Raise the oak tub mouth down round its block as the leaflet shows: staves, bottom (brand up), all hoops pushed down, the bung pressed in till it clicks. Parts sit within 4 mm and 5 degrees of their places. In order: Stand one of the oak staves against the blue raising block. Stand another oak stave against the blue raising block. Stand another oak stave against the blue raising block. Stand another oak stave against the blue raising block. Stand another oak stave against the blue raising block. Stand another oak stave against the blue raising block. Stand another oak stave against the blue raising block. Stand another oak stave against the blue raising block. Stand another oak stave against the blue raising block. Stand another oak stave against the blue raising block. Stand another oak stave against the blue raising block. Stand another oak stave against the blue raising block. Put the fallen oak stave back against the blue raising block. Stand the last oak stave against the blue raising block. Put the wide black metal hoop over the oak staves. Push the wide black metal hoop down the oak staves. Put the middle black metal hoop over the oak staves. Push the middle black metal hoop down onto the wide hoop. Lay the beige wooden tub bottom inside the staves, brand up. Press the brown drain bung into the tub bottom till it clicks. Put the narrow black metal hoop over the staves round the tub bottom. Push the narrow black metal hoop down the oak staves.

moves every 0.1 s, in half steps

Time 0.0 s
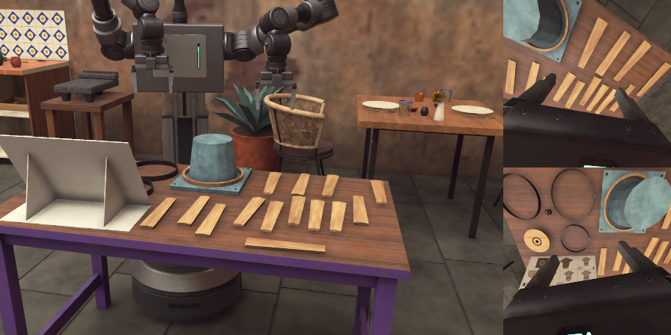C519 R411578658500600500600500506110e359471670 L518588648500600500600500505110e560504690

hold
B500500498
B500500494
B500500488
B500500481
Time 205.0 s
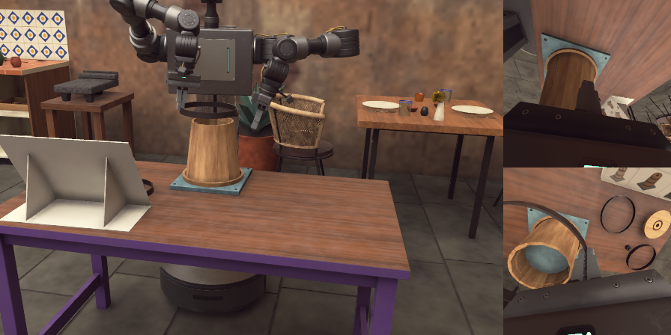C519 R438591649488599498404487476003e390499673 L502609656465594495495493400000e582533678

R583524468498524498500 L553540486515456507500
R554520478498516498500 L533528490510470505500
R525510490500508498500 L516514495504484502500
R506502496
hold
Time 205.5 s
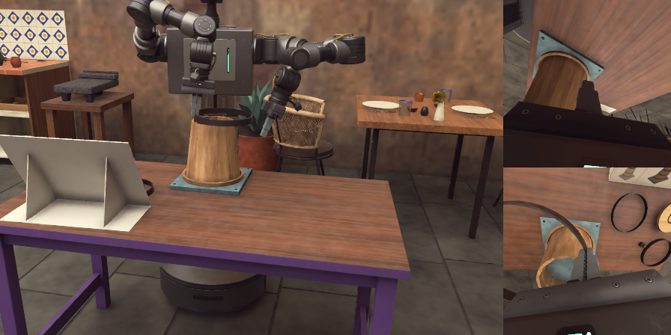C519 R449595645487599499402487486003e405504671 L509614654463593494515500401000e589539684

L498498500500500500500
hold
B500500499
B500500489
B500500472
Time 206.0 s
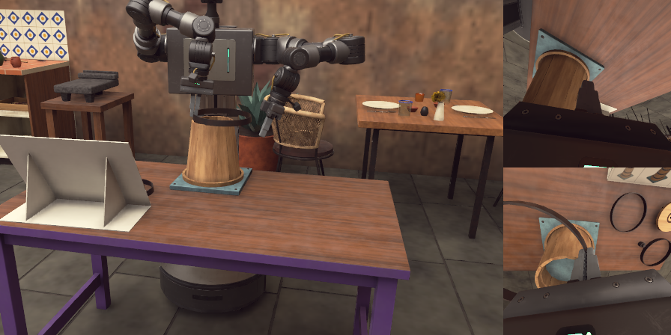C519 R446595645487599499402487488003e404504672 L506614653462593495513500401000e588539682

R496498500500502496500 B500500458
R492500500 L494500500 B500500457
B500500469
R502498502 B498500487
R510496502 L508500502 B488500499
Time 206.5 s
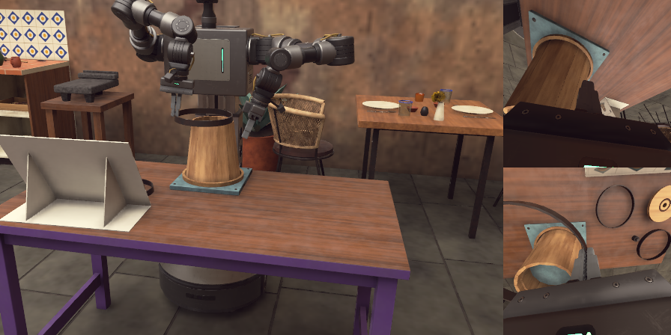C519 R432595647488599500401488499003e391505679 L492614648463593500502500400000e576539668

B472500501
B460500501
B456500500
R497492510498498498500 B462500500
B476500500
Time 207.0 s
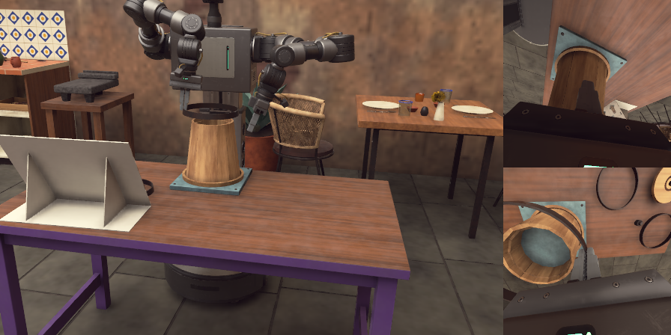C519 R436594669488599499401488498003e395505697 L497613670462593498502499400000e580539686

hold
hold
hold
hold
hold
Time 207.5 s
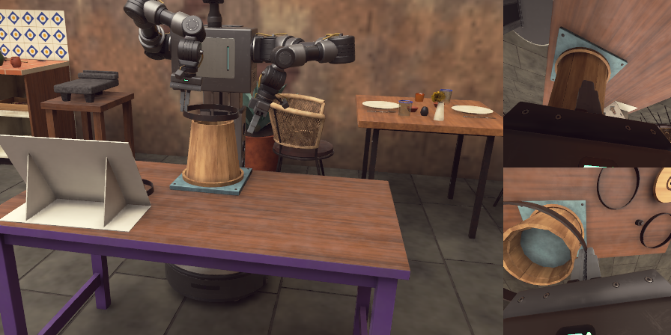C519 R436595667488599500401488498003e396505699 L497614669462593499502500400000e580539689

L500496506
hold
hold
hold
hold
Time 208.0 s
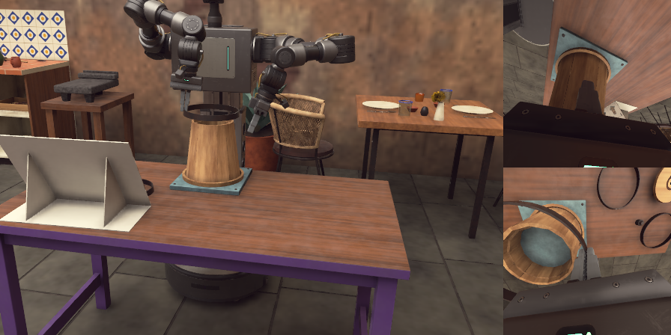C519 R436595667488599500401488498003e396505699 L497614669462593499502500400000e580539689

R503510512500506494500
R507526518500510490500
R505540514499508486500
R500546508499504482500
R498552504499502478500
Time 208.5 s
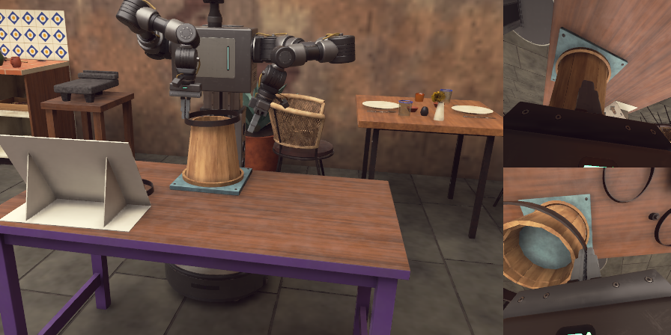C519 R437604670498600500400498504003e389511697 L497614669462593499502500400000e580539689

R498554502499500476500
R498556500499500476500 L494500500
R498558500499500476500 L488500499500502500500
R498554500499500478500 L474502497500506500500
R496544500499500480500 L462502496500508500500
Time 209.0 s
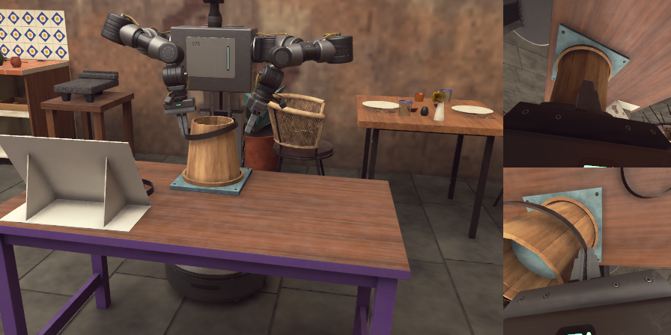C519 R437618670515599499401515504003e374525694 L494614669462593500500500400000e578539687

R498530502499500486500 L458502496500508500500
R498516502500500492500 L460500498500508500500
L474500499
R502502500500500498510 L488500501498502500500
R502500500500500498509 L496500500
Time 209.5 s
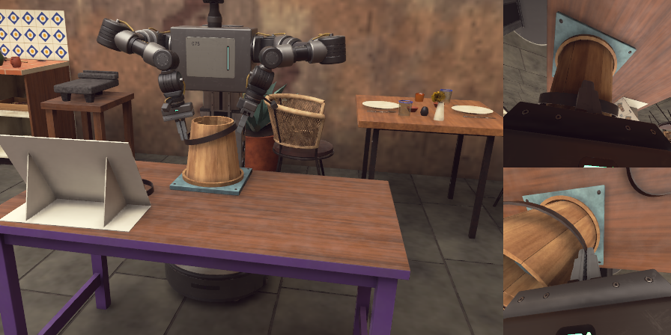C519 R436623670521598499402521504003e370530694 L486615668463593502495500400000e571539682

hold
hold
R498496502
R496484502500502500500 L496502500
R492474500502510500488e492478506 L498510500
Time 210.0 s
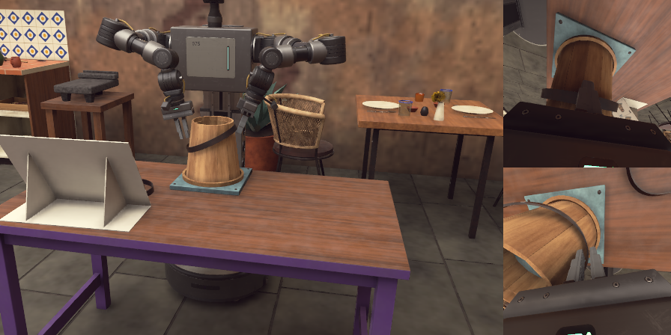C519 R436621670521598499402521505005e369530694 L486615668463593501495500400000e571539682

R490484500506528496500e484490507 L500528500
R490504500512550493500 L504546500
R488518501518570491500 L506560500
R488524501521582489500 L506566500
R486526501523586489500 L508568500e500536500
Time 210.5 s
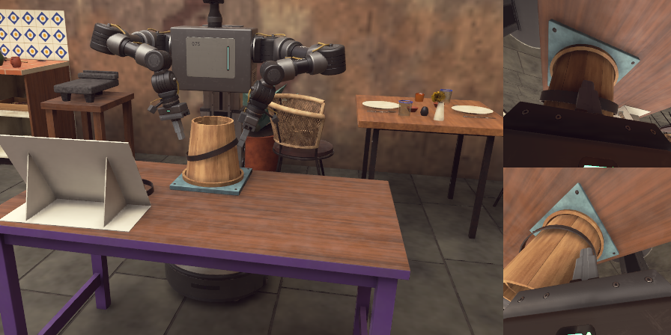C519 R433623670528596498423523559000e362534695 L488629668463593502495500400000e571548682

R488526501525586489500 L508566500
R488524503527588489500 L508568502
R488524501527586489500 L508568502500500500500
R490524500527578489500e470538509 L508562500
R492526500526570491500 L508552500
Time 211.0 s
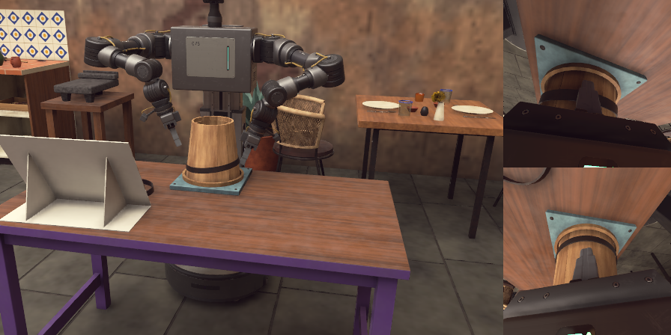C519 R430630670536593498488507599000e353547698 L490647667463593502495500400000e571558682

R500532500518548493500 L504534500
R510540502510524498500 L502518502
R518550499504510500500 L504504500
R522554499 L506496500
R518544499 L504484500
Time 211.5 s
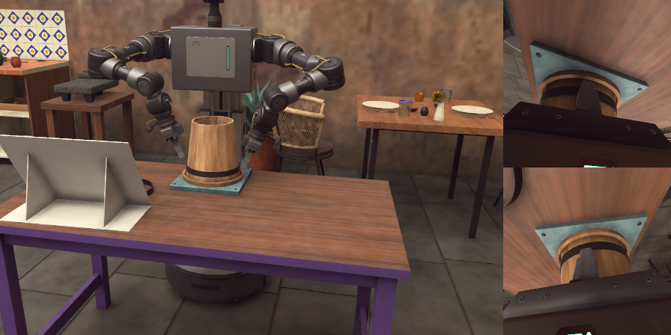C519 R433641670537593498506500600000e355557698 L491650668463593502495500400000e571561683

R510526500 L498472500
R504512500 L494470500
L494478502
L496490502
hold
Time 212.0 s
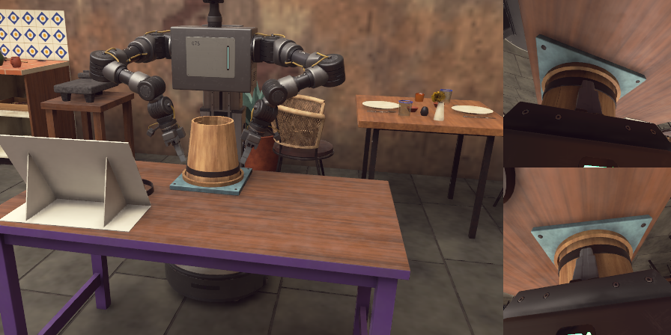C519 R435644670537593498505500600000e357559697 L490644668463593502495500400000e571558683

hold
R500502502 L500502498
R500504502 L498504500
R502510500500500498500 L496510500
R504512498 L494512500
R502510500 L496510498
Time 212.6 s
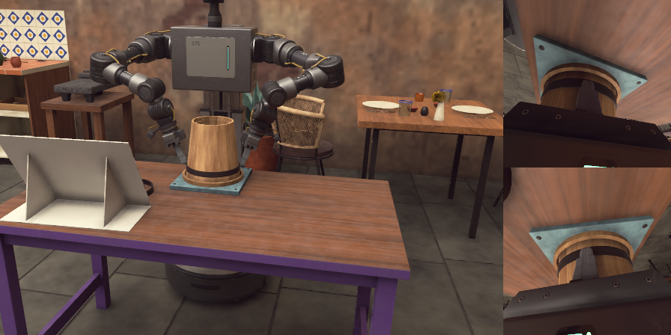C519 R435646670538593498506500600000e357561698 L489646667463593502495500400000e571559682

L498508500
hold
L500504500502500500500
hold
hold
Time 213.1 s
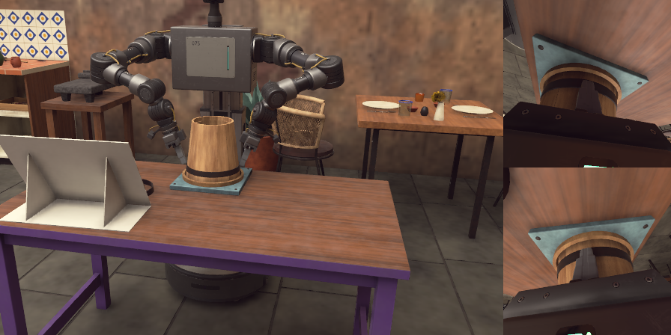C519 R435647670538593498505500600000e357561698 L489647667462593502495500400000e570559682

R498496498 L502500500
R496490498 L504494500
R496486500 L504490500
R496490500 L504488500
R496500500 L504498502
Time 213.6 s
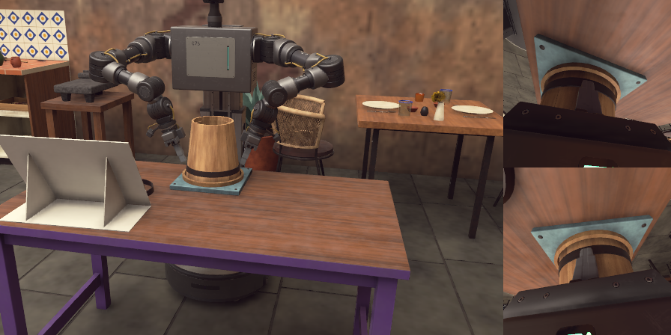C519 R435645670538593497506500600000e356560698 L490645667462593502495500400000e571558682

R496512500 L504512500
R494522500502500502500 L506522500e498508500
R494528498 L506528500500500498500e496508498
R498528500 L504528500
R500526502 L500526502
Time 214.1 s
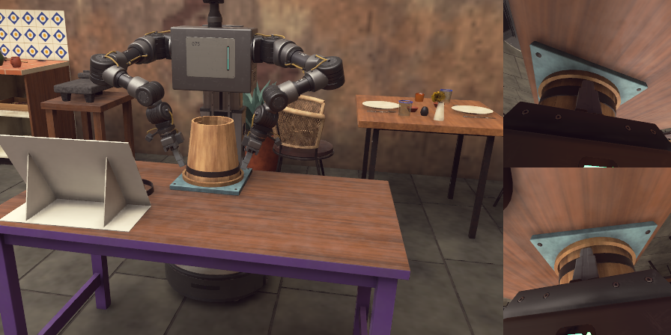C519 R434650670537593498506499600000e357563698 L491651667463593502495500400000e571561682

R500520500 L498520502
R500512500 L500514500
R504506500e506498498 L496508500
R508502500 L492502500
R508500500 L492498500
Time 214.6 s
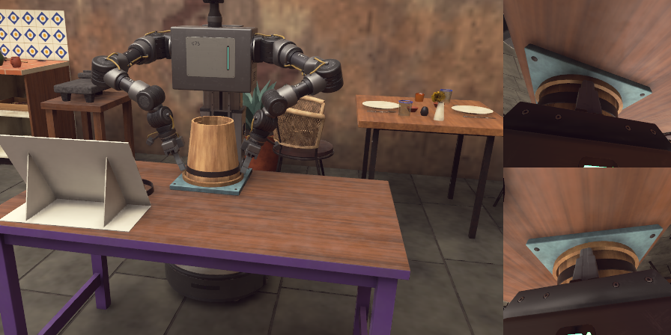C519 R434653670537593498506500600000e358565698 L490654667463593502495501400000e569563682

R504498502 L496498500
R502496500 L498496500
R502492500 L498492500
R502490500 L496490500
R502488500 L496488500
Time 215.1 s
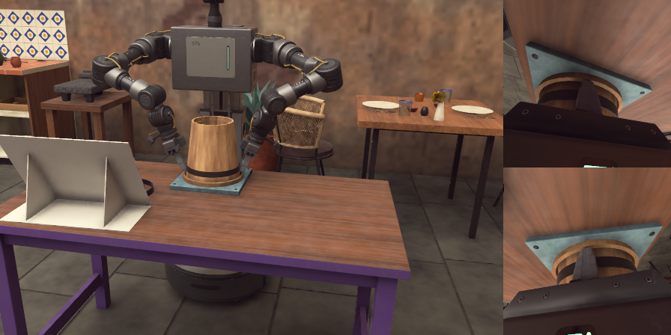C519 R435652670537593498506500600000e359564698 L490653667464593502495500400000e569562682

R502484500 L496486500
R502484500 L496486500
R502490500500498498500 L498490502
R502494498 L498494502
R502498496500496498500 L498496504498496502500
